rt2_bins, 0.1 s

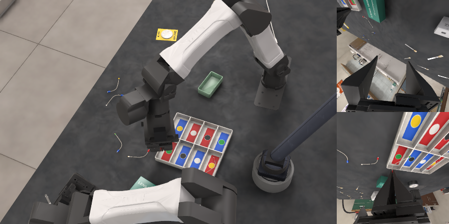R 287 26 48, -14 35 -93, -92 -40 -1, 3. L 368 260 112, 40 -61 -69, 39 79 -48, 75. Camera -13 708 1282, 21 -53 -82, -95 -31 -4

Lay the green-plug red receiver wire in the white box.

0 128 129 127 129 127 129 255 128 128 128 128 128 128 0
